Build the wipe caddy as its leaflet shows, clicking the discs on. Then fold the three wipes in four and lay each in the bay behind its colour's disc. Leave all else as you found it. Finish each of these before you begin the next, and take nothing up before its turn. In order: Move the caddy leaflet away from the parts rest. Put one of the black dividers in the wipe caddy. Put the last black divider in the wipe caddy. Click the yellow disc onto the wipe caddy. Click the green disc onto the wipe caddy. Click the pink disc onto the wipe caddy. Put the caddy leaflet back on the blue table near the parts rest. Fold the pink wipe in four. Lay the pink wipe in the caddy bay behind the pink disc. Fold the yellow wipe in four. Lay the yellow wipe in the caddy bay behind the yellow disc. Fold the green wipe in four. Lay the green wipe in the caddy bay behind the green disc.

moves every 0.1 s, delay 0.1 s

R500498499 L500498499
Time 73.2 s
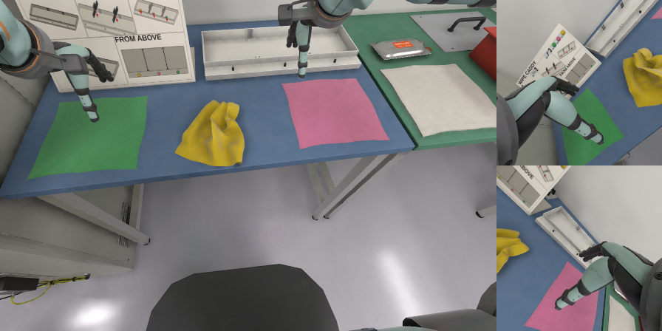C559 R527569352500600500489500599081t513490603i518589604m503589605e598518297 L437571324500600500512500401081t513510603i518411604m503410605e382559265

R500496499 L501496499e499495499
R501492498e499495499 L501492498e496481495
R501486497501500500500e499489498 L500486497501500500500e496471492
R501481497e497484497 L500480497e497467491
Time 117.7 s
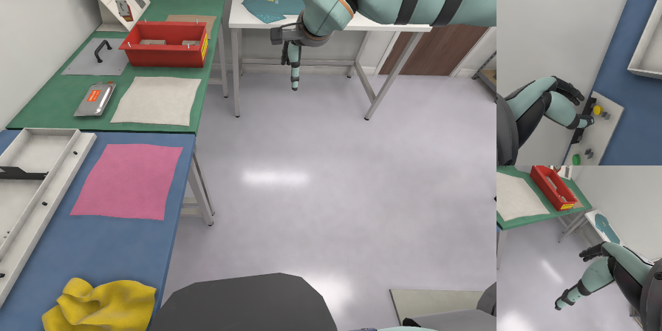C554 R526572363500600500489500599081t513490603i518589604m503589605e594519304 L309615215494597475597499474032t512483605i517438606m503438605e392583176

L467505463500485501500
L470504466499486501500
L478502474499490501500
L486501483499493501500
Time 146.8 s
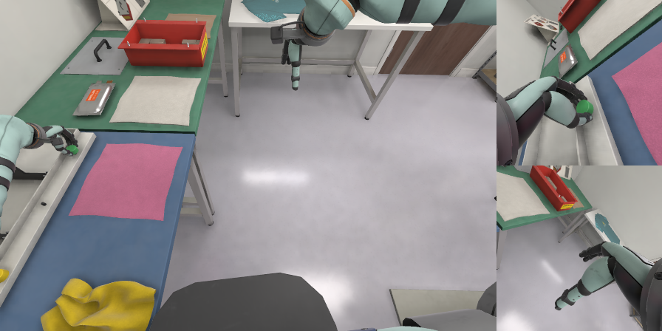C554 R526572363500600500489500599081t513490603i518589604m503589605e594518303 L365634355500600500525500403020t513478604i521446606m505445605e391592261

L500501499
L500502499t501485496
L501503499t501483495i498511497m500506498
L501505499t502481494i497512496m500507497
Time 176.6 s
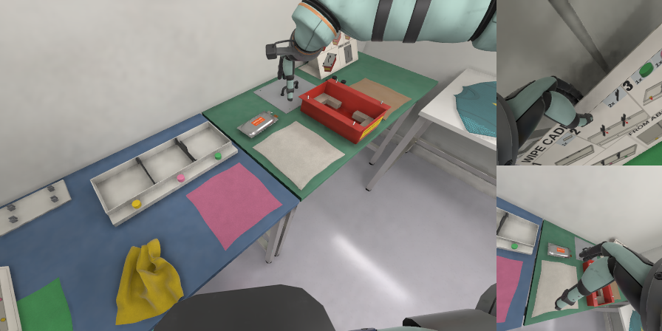C550 R525574373500600500489501599081t513490603i518589604m503589605e590520310 L331616229518597518569475567025t513480604i518442605m504442605e387575179

Li500506500m500505500
Lt500496500i500505500m500505500
Lt500496500i500506500m500505500
Lt500496500i500506500m500505500
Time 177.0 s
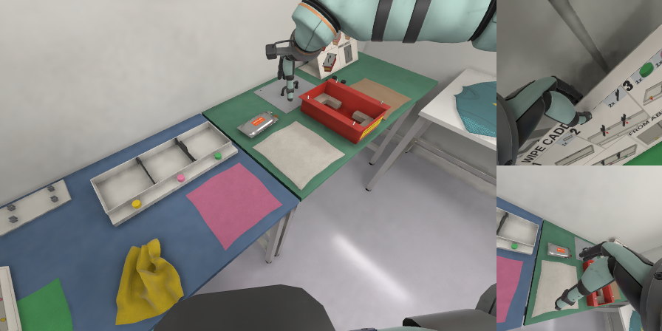C550 R525574373500600499489501599081t513490603i518589604m503589605e590520310 L331616229518597518569475567013t513474604i518449606m504448605e387575179

Lt500496500i500506500m500505500
Lt500496500i500506500m500505500
Lt500496500i500506500m500505500
Lt500496500m500505500
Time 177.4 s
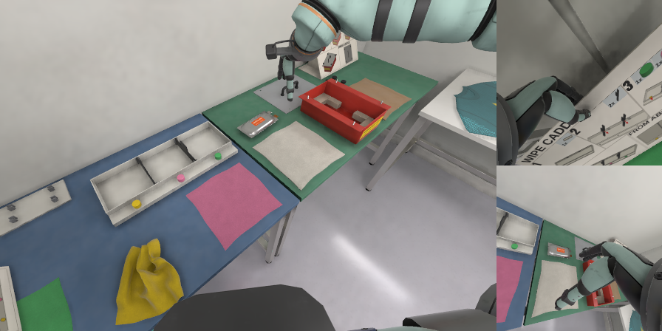C550 R525574373500600499489501599081t513490603i518589604m503589605e590520310 L331616229518597518569475567003t513470604i518455606m504454606e387575179

Lt500496500m500504500
Lt500494498i499506498m500502499
Lt502483493i498512495m500504497
Lt503473487i498519491m500507495
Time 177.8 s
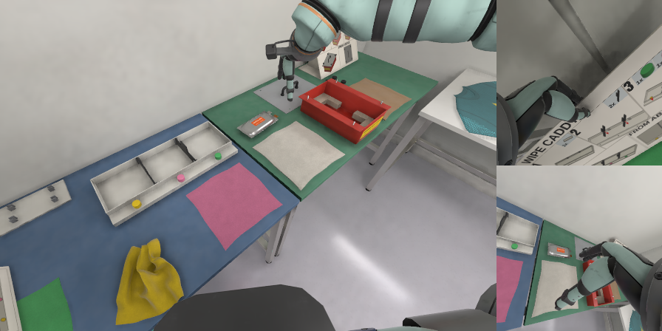C550 R525574373501600500489501599081t513490603i518589604m503589605e590520310 L331616229518597518569475567000t513469605i517458606m504457605e387575180

Lt504471485i498519490m500508495
L503497500500500500500t504470485i499519490m501508496
L509494505m501508496
L514490512
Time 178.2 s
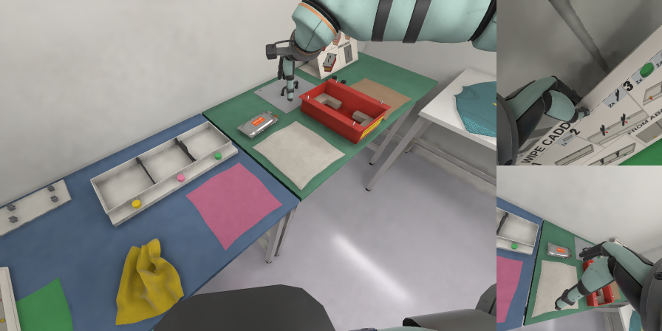C550 R525574373501600500489501599081t513490603i518589604m503589605e590520310 L332615230519597518569474567000t513468604i518458605m504457605e387573179

L518487516
L519486517
L519485517
L518483516
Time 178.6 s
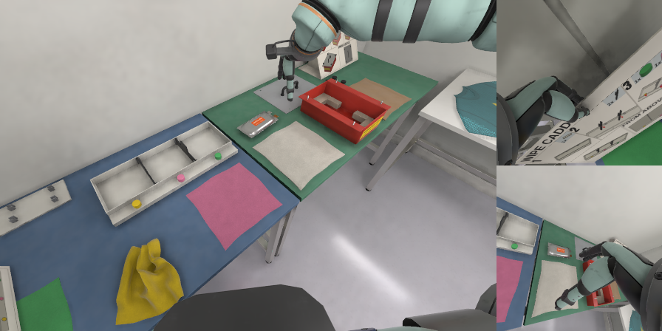C550 R525574373501600499489501599081t513490603i518589604m503589605e590520310 L340610238518597517569475568000t513468604i518459605m503457605e384565180

L514475511e494479503
L508468506e495480503
R502498498 L504470502e496481503
L502478499e498485501
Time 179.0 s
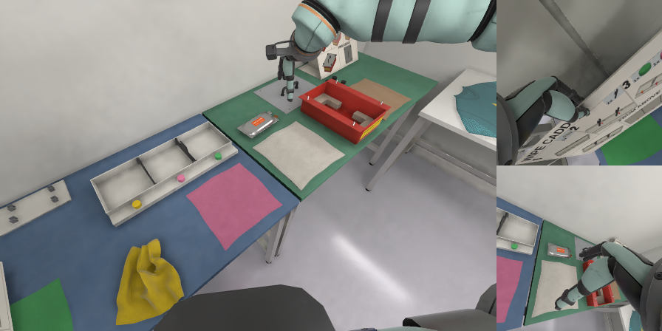C550 R525575373501600499489501599081t513490603i518589604m503589605e590521310 L344600241518597517569475567000t513468604i518459605m503457605e382557181

L501487499
hold
L501497499
hold
